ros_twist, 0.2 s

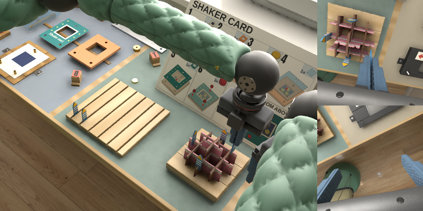R 633 -577 283, 0 0 -100, 0 -100 0, 110. L 758 -383 162, 0 0 -100, 22 -98 0, 3. Camera 223 -719 903, 45 52 -73, 79 -61 5

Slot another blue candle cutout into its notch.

right_twist: {linear: {x: 0.000, y: 0.000, z: 0.000}, angular: {x: 0.00, y: 0.00, z: 0.00}}
right_gripper: {position: 0.110}
left_twist: {linear: {x: 0.001, y: -0.004, z: -0.108}, angular: {x: 0.00, y: 0.00, z: 0.00}}
left_gripper: {position: 0.000}
